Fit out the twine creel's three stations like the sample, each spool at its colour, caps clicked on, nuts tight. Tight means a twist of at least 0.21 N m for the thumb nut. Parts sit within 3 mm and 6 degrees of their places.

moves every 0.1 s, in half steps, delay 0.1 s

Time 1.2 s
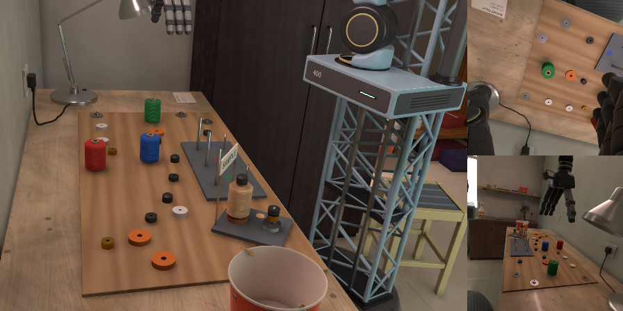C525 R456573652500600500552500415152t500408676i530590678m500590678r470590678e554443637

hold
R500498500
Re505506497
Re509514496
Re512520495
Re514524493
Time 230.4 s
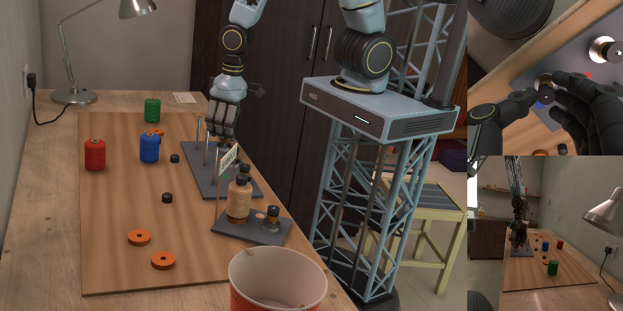C525 R511637593500600500443500418022t500478675i530517677m500523678r470518677e553460583

R498500499500614500500m500493498
R498500499500614500500
R498500499500612500500t500507498
R498500499500610500500e509516444
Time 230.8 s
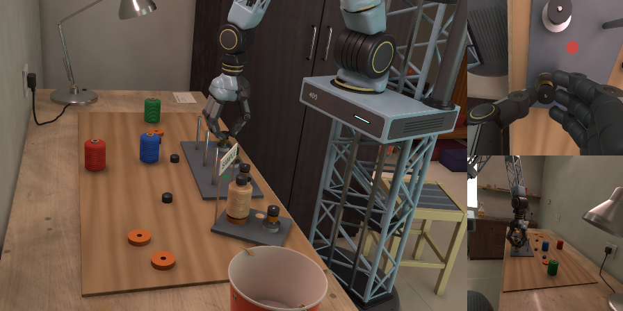C525 R511637593500600500401500486022t500477675i530517677m500522678r470518677e554462573

R498500501500608500500
R498502499500608500500
R498502501500606500500
R499502502500604500500e510524441
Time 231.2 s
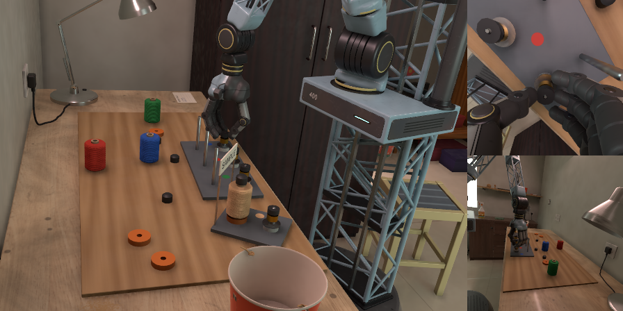C525 R511637593500600500420500560022t500477676i530517677m500522678r470518677e556466562

R499500502500602500500
R499500502502600499500m500495499
R499502504501598498500
R499502502500596500500
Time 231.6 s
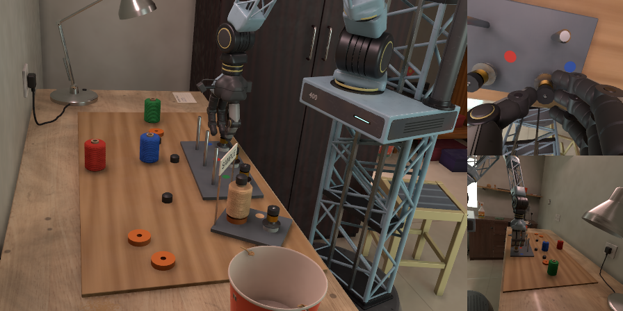C525 R510637592500600500472500596022t500477676i530517677m500522678r470518677e558470553

R499502504500596500500e506530448
R499502504500596500500
R499502504502596499500
R501502504501594498500m500494498
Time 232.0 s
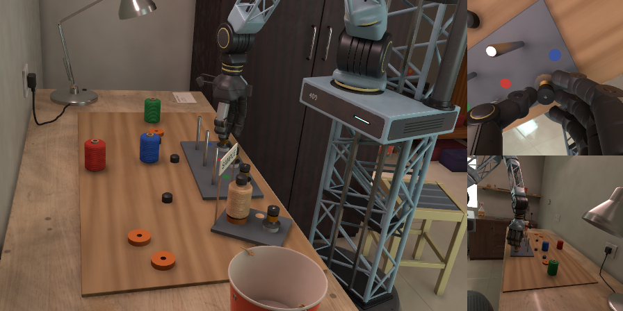C525 R510637592500600499548501588022t500477676i530517677m500522679r470518677e559477540

R501502504501592498500e503536451
R501502504500592500500
R501502504502592501500
R503502505501592498500t500506499m500494499r500499500e503534459
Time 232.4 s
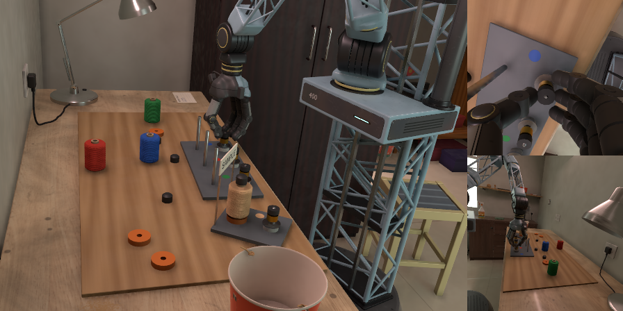C525 R510637592499600500592501539022t500478676i530517677m500523679r470518677e561484531

R503502505501590498500t500502500m500498500
R503502505501588498500t500499500m500499500r500501500
R505502503500574500500i500501500m500500499e502530469
R503502503500542500500t500499499i500502500m500501499r500502500
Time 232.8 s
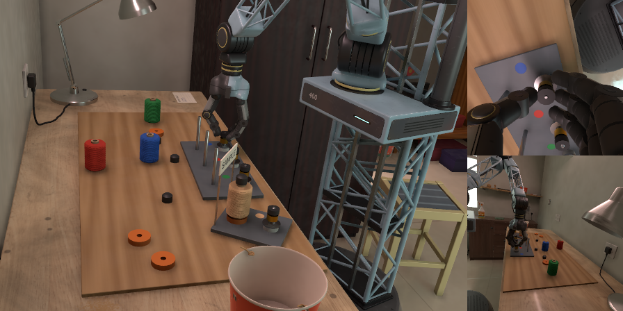C525 R510637593499600500598501479024t500477676i530517677m500524679r470518677e562490524

Rt500499500r500502500
Rt500497500i500504500m500503500r500504500
Rt500496500m500504500r500504500
Ri500503500m500502500
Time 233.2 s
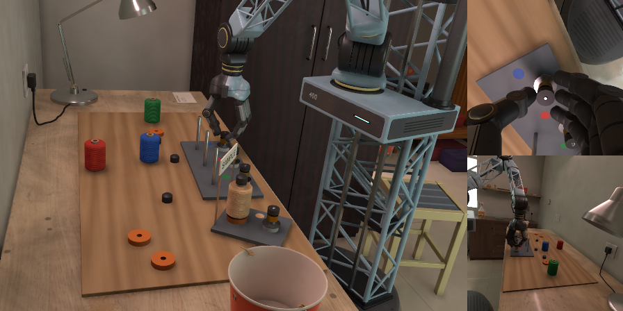C525 R510637593499600500596500473029t500474676i530521677m500526678r470521677e561491523

Rt500498500i500503500r500503500
R500496500i500503501m500499500
R500488500500496500500i500503501r500502501
R502480501500484500500m500499500r500502501
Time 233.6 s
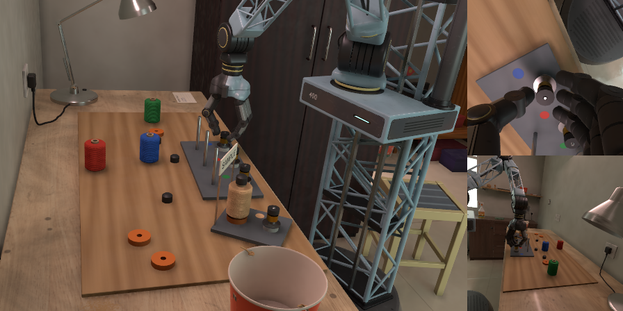C525 R510636593500600500597500474031t500472676i530524678m500526678r470524677e562491523

R504478501500468500500
R504484501500446500500i500501500
R502492501501424498500
R499498502501412498500e495466540
